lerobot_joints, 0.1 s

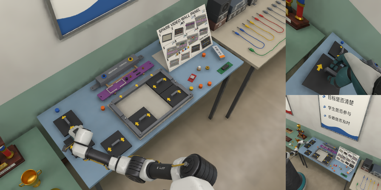R joints 39 3 52 -17 -58 33, 640 -313 39, 0 0 -100, 87 -50 0, 26, tips 15 26 124, 24 68 126, 6 67 125, -10 40 66, -21 40 59. Torso joints 398. Base. Camera 93 145 1367, 19 -53 -82, -95 -33 -1
{"j1.pos": 38.7, "j2.pos": 3.4, "j3.pos": 51.5, "j4.pos": -16.8, "j5.pos": -57.5, "j6.pos": 33.4, "grip.pos": 27, "thumb_x.pos": 15.2, "thumb_y.pos": 26.2, "thumb_z.pos": 124.5, "index_x.pos": 23.7, "index_y.pos": 67.7, "index_z.pos": 125.6, "middle_x.pos": 5.9, "middle_y.pos": 67.5, "middle_z.pos": 125.1, "ring_x.pos": -9.6, "ring_y.pos": 40.2, "ring_z.pos": 65.8, "little_x.pos": -21.1, "little_y.pos": 39.6, "little_z.pos": 59.5, "t1.pos": 397.7, "forward.pos": 0.0, "left.pos": 0.0, "turn_left.pos": 0.0}

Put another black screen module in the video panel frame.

{"j1.pos": 38.6, "j2.pos": 3.5, "j3.pos": 51.6, "j4.pos": -16.8, "j5.pos": -57.5, "j6.pos": 33.5, "grip.pos": 20, "thumb_x.pos": 15.3, "thumb_y.pos": 31.2, "thumb_z.pos": 124.5, "index_x.pos": 23.7, "index_y.pos": 61.7, "index_z.pos": 125.6, "middle_x.pos": 5.9, "middle_y.pos": 62.5, "middle_z.pos": 125.1, "ring_x.pos": -9.7, "ring_y.pos": 39.9, "ring_z.pos": 65.0, "little_x.pos": -21.7, "little_y.pos": 39.4, "little_z.pos": 58.7, "t1.pos": 397.7, "forward.pos": 0.0, "left.pos": 0.0, "turn_left.pos": 0.0}
